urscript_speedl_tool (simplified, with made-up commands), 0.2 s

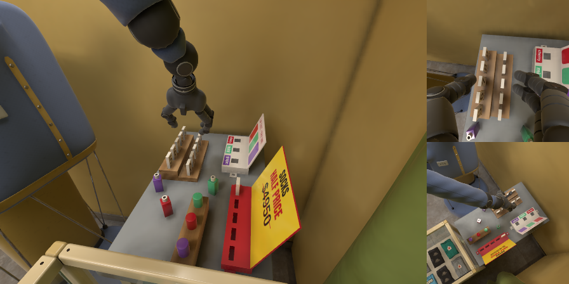R -85 307 583, -4 88 47, 99 10 -10, 74, tips 0 -55 177, 15 41 178, -15 41 178. Camera 1308, -1 54 84, 100 2 0

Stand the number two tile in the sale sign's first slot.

speedl(in_tool([-0.039, 0.010, 0.075, 0.02, -0.10, -0.01]), a=5)
rq_move(163)
set_thumb([0.000, 0.033, 0.000])
set_index([0.000, -0.034, 0.000])
set_middle([0.000, -0.034, 0.000])
